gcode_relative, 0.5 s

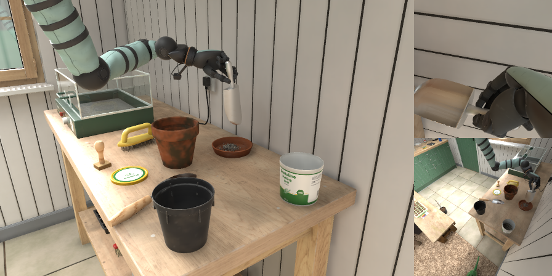R -11 564 265, 85 22 -49, -19 98 10, 9, tips 15 36 124, 22 60 125, 5 59 125, -12 43 56, -28 40 51. Base. Camera 817 -63 453, -79 50 -36, 55 84 -3

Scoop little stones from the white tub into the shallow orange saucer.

G91 G1 X0.0 Y0.0 Z0.0 A0.0 B0.0 C0.0 S0.0
M100 (thumb) -1.4 -0.9 0.4
M100 (middle) 0.0 -1.0 -0.5
